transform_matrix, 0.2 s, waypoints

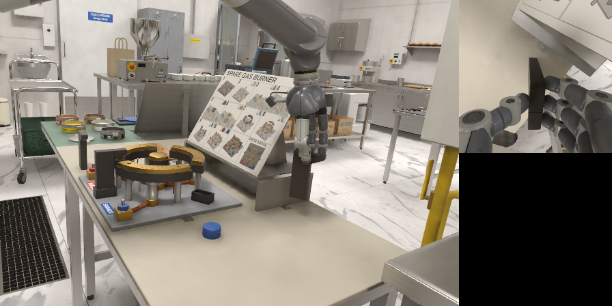R 836 -81 178, 15 -7 -99, 82 57 9, 14, tips 0 -19 175, 30 19 178, 0 18 178, -30 18 177. Base. Camera 211 -740 405, 49 83 -27, 87 -49 8
matrix: -0.557 0.816 0.155 0.836 0.818 0.572 -0.070 -0.081 -0.146 0.088 -0.985 0.178; gripper: 0.014; thumb: 0.000 -0.019 0.175; index: 0.030 0.019 0.178; middle: 0.000 0.018 0.178; ring: -0.030 0.018 0.177
base: 0.000 0.000 0.000

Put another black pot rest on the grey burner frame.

matrix: -0.500 0.855 0.141 0.794 0.856 0.513 -0.072 -0.094 -0.134 0.084 -0.987 0.205; gripper: 0.000; thumb: 0.000 0.000 0.166; index: 0.030 0.008 0.174; middle: 0.000 0.007 0.174; ring: -0.030 0.008 0.174
